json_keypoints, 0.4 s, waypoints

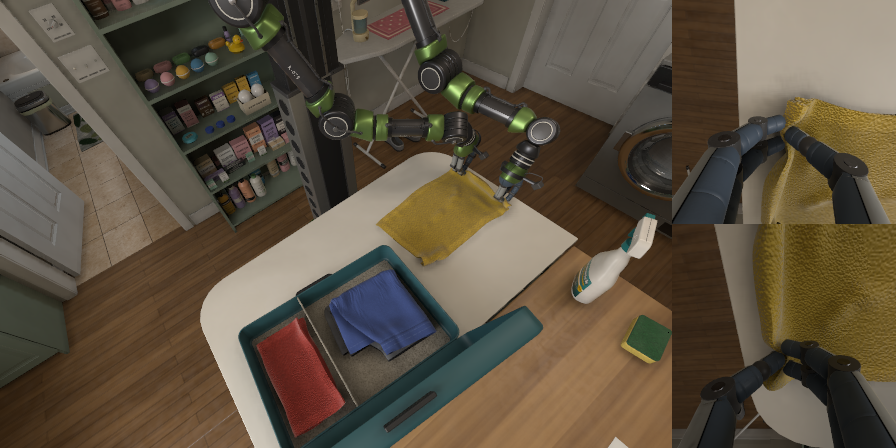R 432 237 44, 4 6 -100, -3 -100 -6, 0, tips 0 -8 145, 12 6 146, -12 5 146. L 603 231 43, 0 6 -100, -3 -100 -6, 0, tips 0 9 145, 12 -7 147, -12 -5 147. Base. Camera 872 -524 895, -53 27 -81, 60 79 -13
{"right": {"points": [427.8, 229.9, 164.1, 432.7, 246.6, 45.0, 432.1, 226.7, 43.8], "thumb": [0.0, -7.8, 144.7], "index": [11.5, 5.8, 146.3], "middle": [-11.5, 5.2, 145.6]}, "left": {"points": [602.8, 223.7, 163.3, 602.3, 220.8, 42.9, 602.9, 240.8, 44.1], "thumb": [0.0, 9.4, 145.5], "index": [11.5, -7.0, 147.4], "middle": [-11.5, -5.2, 146.9]}, "base": [0.0, 0.0, 0.000]}

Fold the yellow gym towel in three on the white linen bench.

{"right": {"points": [424.2, 185.6, 184.7, 429.1, 211.3, 67.1, 428.5, 190.9, 64.5], "thumb": [0.0, 24.2, 123.1], "index": [11.5, -19.8, 131.0], "middle": [-11.5, -18.7, 131.6]}, "left": {"points": [599.4, 179.6, 184.0, 599.0, 185.1, 63.7, 599.7, 205.4, 66.4], "thumb": [0.0, -24.4, 123.5], "index": [11.5, 21.5, 130.7], "middle": [-11.5, 21.3, 130.4]}}
